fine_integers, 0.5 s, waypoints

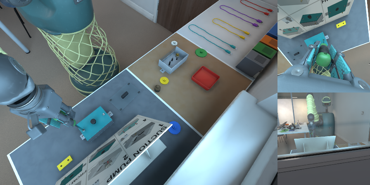R 691 -494 222, 2 1 -100, -77 -64 -2, 31. Camera 960 -454 645, -28 37 -89, 80 60 -1
69059,-49439,22229,-28261,13333,-193,3077

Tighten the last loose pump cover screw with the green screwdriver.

68884,-49203,21882,-17427,26248,-175,2145
